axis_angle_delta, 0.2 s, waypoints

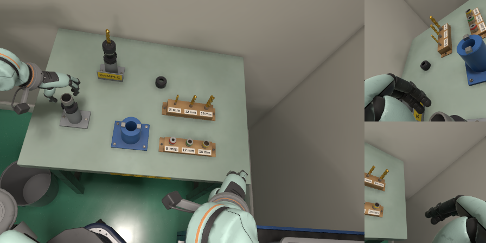R 423 -73 356, 0 0 -100, 100 0 0, 81, tips 13 -10 103, 18 89 104, 3 90 105. L 387 397 170, 0 0 -100, -97 26 0, 43, tips 12 -12 104, 18 -67 105, 3 -68 105. Base. Camera 250 -2 875, 41 14 -90, 66 -73 18

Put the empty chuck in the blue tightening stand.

right position: 0.0 -0.1 0.0; rotation: 0.61 -0.78 -0.17 0.1
left position: 0.0 0.0 -3.2; rotation: -0.64 0.77 0.01 0.1; gripper: 4.3; thumb: 0.0 0.0 0.0; index: 0.0 0.0 0.0; middle: 0.0 0.0 0.0
base: 0.1 0.0 -0.1
